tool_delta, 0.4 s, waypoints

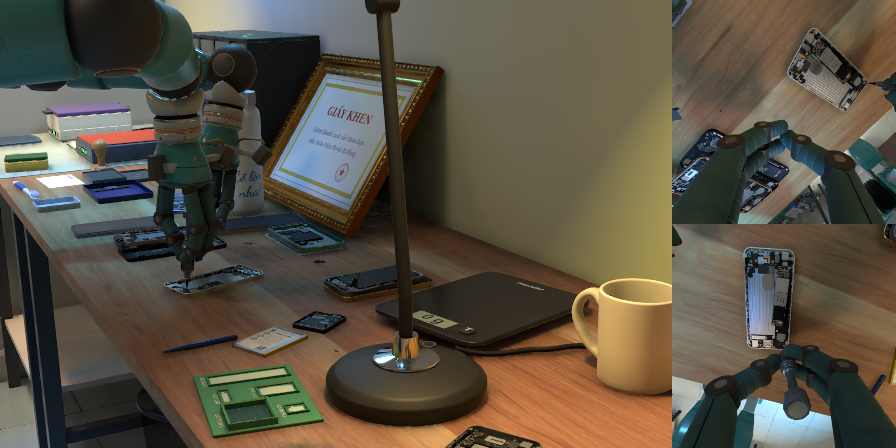R -204 328 1168, 1 100 0, 74 0 -67, 3, tips 0 -10 144, 12 8 146, -12 12 145. L -202 335 1324, -20 95 -24, -33 -29 -90, 0, tips 0 4 144, 12 -4 146, -12 -5 146. Base. Camera 391, -1 25 97, 100 2 0

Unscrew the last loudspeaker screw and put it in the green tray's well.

R499496502500500406497t500520489i500488495m500480491 L501499501t500499499i500502499m500501500 B501500500
